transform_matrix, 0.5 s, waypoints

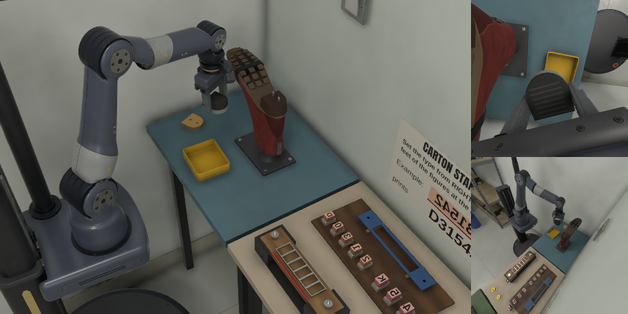R 482 167 253, 1 -1 -100, -88 -47 -1, 60. Base. Camera 3 -1059 1342, 28 65 -71, 90 -43 -3
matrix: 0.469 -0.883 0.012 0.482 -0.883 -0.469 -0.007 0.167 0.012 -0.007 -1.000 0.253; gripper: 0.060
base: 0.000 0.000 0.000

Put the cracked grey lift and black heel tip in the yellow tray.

matrix: 0.755 -0.655 0.007 0.441 -0.655 -0.755 -0.005 0.187 0.009 -0.001 -1.000 0.069; gripper: 0.050
